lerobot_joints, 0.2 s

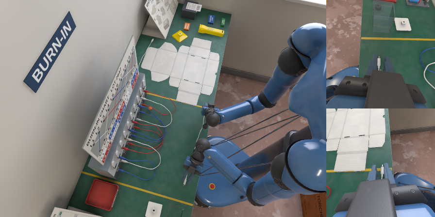R joints -36 -17 107 -42 -110 110, 304 -227 840, 9 -70 -71, -99 -13 0, 22. L joints -30 -15 106 -43 -104 103, 334 240 839, 13 69 -71, 98 -19 0, 22. Torso joints 726. Base. Camera 437 434 2066, 10 -42 -90, -96 -27 2
{"right_j1.pos": -35.5, "right_j2.pos": -16.6, "right_j3.pos": 107.2, "right_j4.pos": -41.6, "right_j5.pos": -109.9, "right_j6.pos": 110.1, "right_grip.pos": 23, "left_j1.pos": -30.1, "left_j2.pos": -15.0, "left_j3.pos": 105.9, "left_j4.pos": -43.3, "left_j5.pos": -104.3, "left_j6.pos": 103.3, "left_grip.pos": 23, "t1.pos": 725.9, "forward.pos": 0.0, "left.pos": 0.0, "turn_left.pos": 0.0}

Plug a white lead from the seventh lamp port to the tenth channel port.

{"right_j1.pos": -35.9, "right_j2.pos": -17.0, "right_j3.pos": 105.4, "right_j4.pos": -41.4, "right_j5.pos": -107.7, "right_j6.pos": 110.7, "right_grip.pos": 23, "left_j1.pos": -30.1, "left_j2.pos": -14.8, "left_j3.pos": 103.9, "left_j4.pos": -43.0, "left_j5.pos": -102.9, "left_j6.pos": 104.5, "left_grip.pos": 23, "t1.pos": 725.8, "forward.pos": 0.1, "left.pos": 0.0, "turn_left.pos": 0.0}
